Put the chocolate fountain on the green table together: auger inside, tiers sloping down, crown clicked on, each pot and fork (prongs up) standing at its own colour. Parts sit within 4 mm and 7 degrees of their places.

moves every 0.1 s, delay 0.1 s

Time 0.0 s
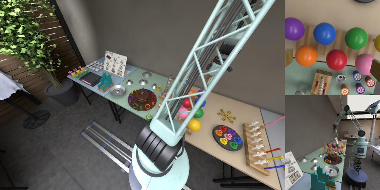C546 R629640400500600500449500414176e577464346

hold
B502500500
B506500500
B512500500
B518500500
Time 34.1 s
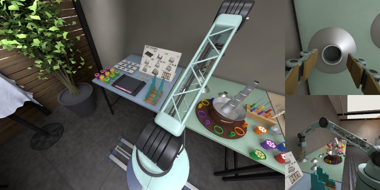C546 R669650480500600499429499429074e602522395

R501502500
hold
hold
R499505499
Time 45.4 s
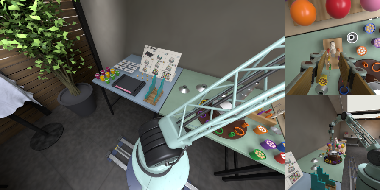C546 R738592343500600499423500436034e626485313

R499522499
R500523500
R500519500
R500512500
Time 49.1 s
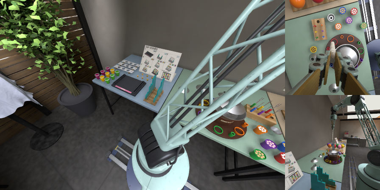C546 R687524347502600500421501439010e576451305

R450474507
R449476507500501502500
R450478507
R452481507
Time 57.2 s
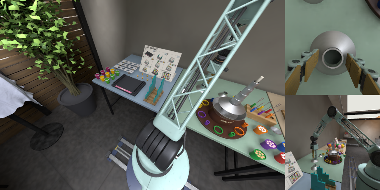C546 R654658433500600500417500444069e597491371

hold
hold
hold
hold
hold
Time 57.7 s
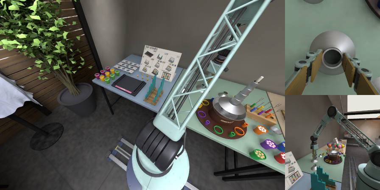C546 R654658433500600500417500444050e597491371

hold
hold
R500492499
R500482497
R500466491500501500500
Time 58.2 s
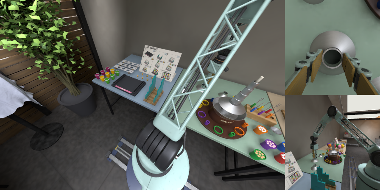C546 R654656433500600500417500444050e596491371

R500455485
R499448479
R499448477
R499448475499501501500
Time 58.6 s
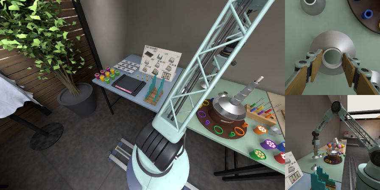C546 R654635425501600501416501445050e589477358

R499448474
R498449473
R498450473
R499450472
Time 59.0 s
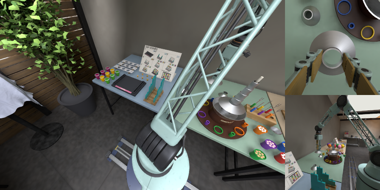C546 R653616415501600501416501446050e583468348

R500449472499501501500
R499449472
R499449472
R499450472498500500500
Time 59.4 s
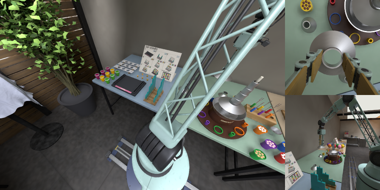C546 R653595404500600501415501447050e575458335

R499451471
R499452470498501501500
R499452468499501501500
R499454466
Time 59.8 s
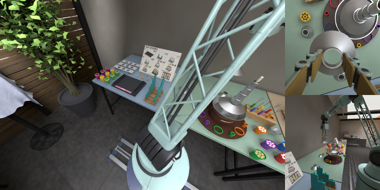C546 R653575391500600501415501447050e566451323

R499457462
R499462457
R498469453498501500500
R498478449
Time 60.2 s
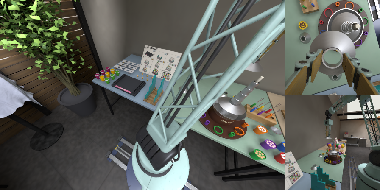C546 R652558375500600501415501448050e557446311

R498488449
R499499456498500501500
R499507466
R500510480
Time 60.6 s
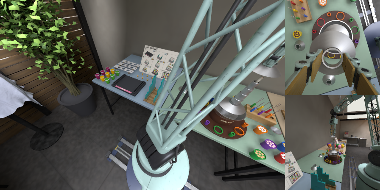C546 R651555354500600502414501448050e549442300

R500510490
hold
R500503500499501500500
R500500500
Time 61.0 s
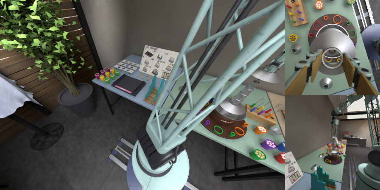C546 R651558352500600500414500449050e550442300

hold
R500501500
R500508500
R500517500
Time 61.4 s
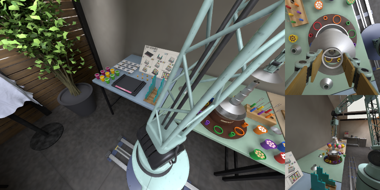C546 R651558352500600500414500449050e550442300

R500532500
R500545500
R500553500
R500553500
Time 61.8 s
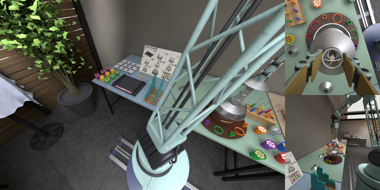C546 R651576352499600499414499449050e556444303

R500547500
R499539500
R499528500
R500519500
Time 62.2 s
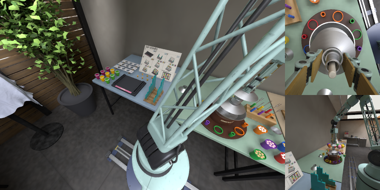C546 R651592352500600499414499449050e561446306

R500515499
R500517500
R500521500
R500523500
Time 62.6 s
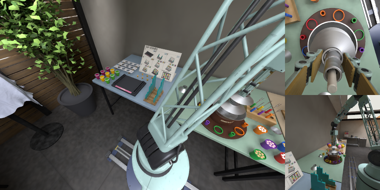C546 R651600352500600500414500449050e565448308

R500518500
R500512500
R500505500
hold
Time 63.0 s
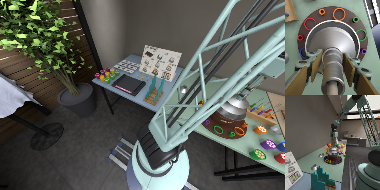C546 R651607352500600500414500449050e569449310

hold
R500500500500500500518
hold
hold
hold
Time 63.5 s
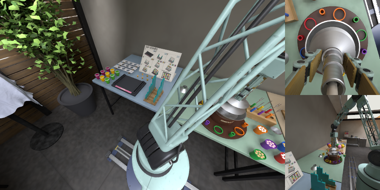C546 R651607352500600500414500449062e569449310

hold
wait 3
R500493500
R499485502
R494481509
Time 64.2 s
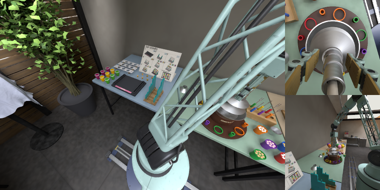C546 R651604352500600500414500449068e567449309

R488485520
R481494533
R475503543500501500500
R473512547
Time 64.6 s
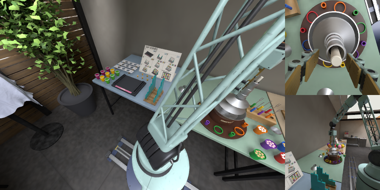C546 R644601364501600499414500450068e563448313

R473516546501501500497
R474521545
R473525544502500501496
R474528543
